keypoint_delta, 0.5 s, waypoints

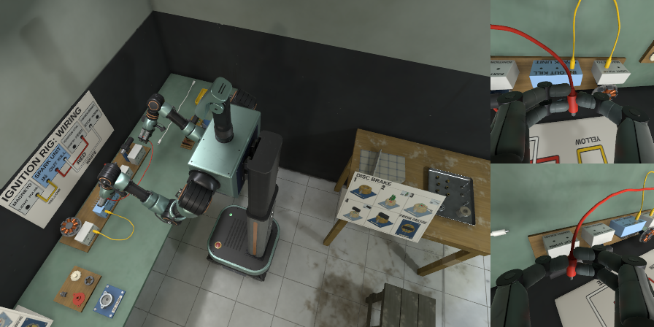R -538 1247 905, -41 85 -32, -22 -44 -87, 5, tips 0 -13 129, 12 9 130, -12 10 130. L -661 1248 569, -42 91 -5, -27 -17 -95, 6, tips 0 13 128, 12 -10 129, -12 -10 130. Base. Camera 1433, -1 85 52, 100 1 0

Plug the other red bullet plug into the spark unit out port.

R500500501499497494502502503t500510494i500492496m500491495 L500500500502501506499499495t500490494i500508496m500508495 B481557510
